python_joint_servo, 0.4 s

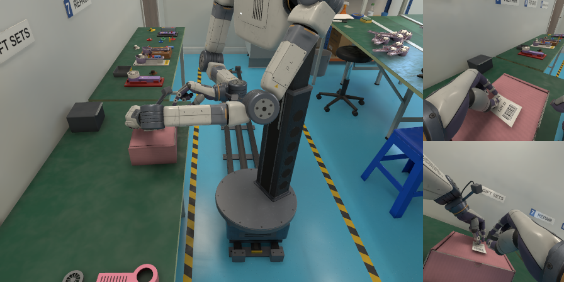R joints 11 8 -77 100 -78 -99 98, 426 -1 159, 79 -17 -58, 49 -39 78, 4, tips 15 33 124, 15 61 125, 7 43 74, -9 40 66, -21 39 59. L joints 33 6 -31 64 77 -69 -36, 535 -52 98, -37 -45 -81, -53 82 -22, 0, tips 11 -35 125, 16 -56 126, 6 -43 74, -10 -40 66, -21 -39 60. Torso joints 810. Camera 780 826 671, -41 -69 -60, -86 51 0
right.servo_j([0.199, 0.140, -1.336, 1.752, -1.361, -1.728, 1.708])
right.gripper.move(0.004)
right.move_thumb(0.015, 0.033, 0.124)
right.move_index(0.015, 0.061, 0.125)
right.move_middle(0.007, 0.043, 0.074)
right.move_ring(-0.009, 0.040, 0.066)
right.move_little(-0.021, 0.039, 0.059)
left.servo_j([0.579, 0.109, -0.534, 1.124, 1.340, -1.209, -0.620])
left.gripper.move(0.000)
left.move_thumb(0.011, -0.035, 0.125)
left.move_index(0.016, -0.056, 0.126)
left.move_middle(0.006, -0.043, 0.074)
left.move_ring(-0.010, -0.040, 0.066)
left.move_little(-0.021, -0.039, 0.060)
torso.move(0.810)

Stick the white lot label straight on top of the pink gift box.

right.servo_j([0.200, 0.141, -1.334, 1.751, -1.358, -1.726, 1.709])
right.move_thumb(0.016, 0.034, 0.124)
right.move_index(0.015, 0.060, 0.125)
left.servo_j([0.525, 0.142, -0.533, 1.194, 1.335, -1.209, -0.608])
left.gripper.move(0.006)
left.move_thumb(0.009, -0.029, 0.126)
